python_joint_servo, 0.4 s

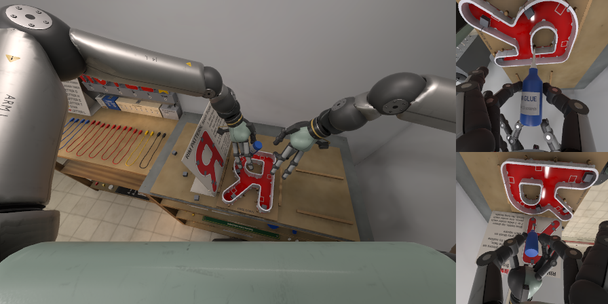R joints 107 68 -105 133 -57 4 -18, 456 -176 282, 23 44 -87, -97 14 -18, 24, tips 0 -22 145, 23 103 129, 0 20 147, -23 99 133. L joints 108 14 -119 98 -34 25 -21, 479 -95 236, -17 -47 -87, 92 -40 4, 27, tips 0 24 144, 23 -78 145, 0 -21 146, -23 -78 145. Torso joints 894. Base. Head 0 55. Camera 127 -1 729, 57 0 -82, 0 -100 0
right.servo_j([1.870, 1.190, -1.831, 2.315, -0.987, 0.069, -0.320])
right.gripper.move(0.024)
right.move_thumb(0.000, -0.022, 0.145)
right.move_index(0.023, 0.103, 0.129)
right.move_middle(0.000, 0.020, 0.147)
right.move_ring(-0.023, 0.099, 0.133)
left.servo_j([1.888, 0.241, -2.083, 1.712, -0.587, 0.438, -0.364])
left.gripper.move(0.027)
left.move_thumb(0.000, 0.024, 0.144)
left.move_index(0.023, -0.078, 0.145)
left.move_middle(0.000, -0.021, 0.146)
left.move_ring(-0.023, -0.078, 0.145)
torso.move(0.894)
base.move(0.000, 0.000, 0.000)
head.move(0.001, 0.960)

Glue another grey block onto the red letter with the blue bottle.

right.servo_j([1.873, 1.185, -1.829, 2.319, -0.990, 0.068, -0.307])
right.gripper.move(0.025)
right.move_index(0.023, 0.102, 0.129)
right.move_middle(0.000, 0.019, 0.147)
right.move_ring(-0.023, 0.103, 0.129)
left.servo_j([1.782, -0.040, -2.191, 1.332, -0.532, 0.777, -0.692])
left.gripper.move(0.012)
left.move_thumb(0.000, 0.016, 0.142)
left.move_index(0.023, -0.078, 0.144)
left.move_middle(0.000, -0.007, 0.142)
